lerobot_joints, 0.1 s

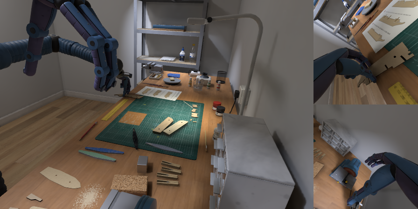R joints 112 30 -70 84 -111 95 -130, 853 -118 417, 0 0 -100, 100 0 0, 116, tips 15 -27 139, 23 111 142, 6 111 142, -11 111 137. L joints 58 97 -59 106 57 -87 104, 524 818 16, 0 -3 -100, 0 -100 3, 36, tips 15 -16 144, 23 -67 142, 7 -67 142, -9 -32 67. Torso joints 222. Camera 1059 -361 499, -23 89 -40, 96 27 4
{"right_j1.pos": 112.3, "right_j2.pos": 30.1, "right_j3.pos": -70.0, "right_j4.pos": 84.3, "right_j5.pos": -111.4, "right_j6.pos": 94.7, "right_j7.pos": -130.4, "right_grip.pos": 100, "right_thumb_x.pos": 15.0, "right_thumb_y.pos": -27.0, "right_thumb_z.pos": 138.7, "right_index_x.pos": 23.1, "right_index_y.pos": 110.7, "right_index_z.pos": 142.2, "right_middle_x.pos": 6.1, "right_middle_y.pos": 111.0, "right_middle_z.pos": 142.1, "right_ring_x.pos": -10.6, "right_ring_y.pos": 111.5, "right_ring_z.pos": 137.5, "left_j1.pos": 58.2, "left_j2.pos": 96.7, "left_j3.pos": -59.0, "left_j4.pos": 105.6, "left_j5.pos": 56.7, "left_j6.pos": -86.6, "left_j7.pos": 104.3, "left_grip.pos": 31, "left_thumb_x.pos": 15.0, "left_thumb_y.pos": -16.0, "left_thumb_z.pos": 144.4, "left_index_x.pos": 23.4, "left_index_y.pos": -66.8, "left_index_z.pos": 141.7, "left_middle_x.pos": 6.5, "left_middle_y.pos": -67.4, "left_middle_z.pos": 141.8, "left_ring_x.pos": -8.9, "left_ring_y.pos": -32.3, "left_ring_z.pos": 67.3, "t1.pos": 221.7}

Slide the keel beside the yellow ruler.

{"right_j1.pos": 112.3, "right_j2.pos": 30.1, "right_j3.pos": -70.0, "right_j4.pos": 84.3, "right_j5.pos": -111.4, "right_j6.pos": 94.7, "right_j7.pos": -130.4, "right_grip.pos": 100, "right_thumb_x.pos": 15.0, "right_thumb_y.pos": -27.0, "right_thumb_z.pos": 138.7, "right_index_x.pos": 23.1, "right_index_y.pos": 110.7, "right_index_z.pos": 142.2, "right_middle_x.pos": 6.1, "right_middle_y.pos": 110.9, "right_middle_z.pos": 142.1, "right_ring_x.pos": -10.6, "right_ring_y.pos": 111.5, "right_ring_z.pos": 137.5, "left_j1.pos": 58.1, "left_j2.pos": 96.7, "left_j3.pos": -59.1, "left_j4.pos": 105.6, "left_j5.pos": 56.7, "left_j6.pos": -86.5, "left_j7.pos": 104.3, "left_grip.pos": 30, "left_thumb_x.pos": 14.8, "left_thumb_y.pos": -17.5, "left_thumb_z.pos": 144.4, "left_index_x.pos": 23.4, "left_index_y.pos": -66.9, "left_index_z.pos": 141.7, "left_middle_x.pos": 6.5, "left_middle_y.pos": -67.1, "left_middle_z.pos": 142.1, "left_ring_x.pos": -8.9, "left_ring_y.pos": -32.1, "left_ring_z.pos": 67.0, "t1.pos": 221.6}
